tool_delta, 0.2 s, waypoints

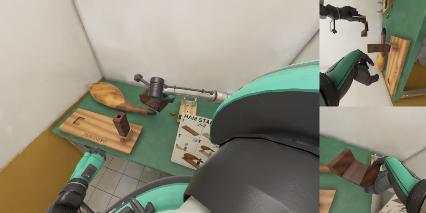R 9 463 442, -14 99 10, 59 0 81, 74, tips 16 4 125, 23 92 126, 5 92 125, -10 43 56, -22 42 51. L -274 511 185, -53 60 60, -63 19 -75, 20, tips 15 -23 124, 15 -71 125, 7 -44 74, -10 -40 66, -22 -39 59. Base. Head -36 48. Camera 724, 0 74 67, 100 0 0

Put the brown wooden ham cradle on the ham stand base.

R503499500500500500485t503541494i500478499m500478496r500499500l500500500 L499501503500500500500t500500500i500500500m500500500r500500500l500500500 B521516502
